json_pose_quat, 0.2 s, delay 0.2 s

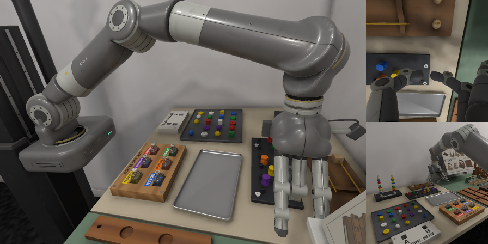R 745 -165 57, -1 -3 -100, -15 -99 3, 14, tips 0 -20 158, 30 122 159, 0 17 160, -30 125 157. Base. Camera 606 -521 391, -20 88 -43, 98 17 -11
{"arm": {"position": [0.745, -0.165, 0.057], "rotation": [0.017, 0.997, -0.076, -0.002], "gripper": 0.014, "thumb": [0.000, -0.020, 0.158], "index": [0.030, 0.122, 0.159], "middle": [0.000, 0.017, 0.160], "ring": [-0.030, 0.125, 0.157]}, "base": [0.000, 0.000, 0.000]}

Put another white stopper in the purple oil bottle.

{"arm": {"position": [0.745, -0.165, 0.026], "rotation": [0.013, 0.996, -0.089, 0.000], "index": [0.030, 0.126, 0.156], "middle": [0.000, 0.018, 0.159]}}
